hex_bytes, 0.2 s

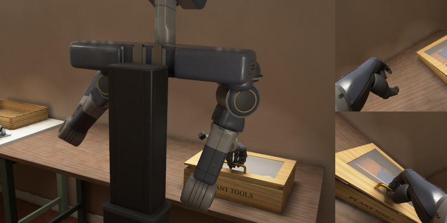R 275 568 1331, 11 98 18, 46 -21 86, 0, tips 15 40 124, 20 51 125, 4 49 124, -12 53 121, -28 53 109. L -115 362 1515, 23 97 7, -46 18 -87, 27, tips 15 -18 124, 15 -77 125, 7 -44 75, -10 -40 66, -21 -39 60. Base. Camera 1538, 1 25 97, 100 -2 0

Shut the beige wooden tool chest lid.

8017EB84B800800800FFF8008008008008008008008008008008008008008008008007FC802800800800B5F800800800800800800800800800800800800800800800800800800
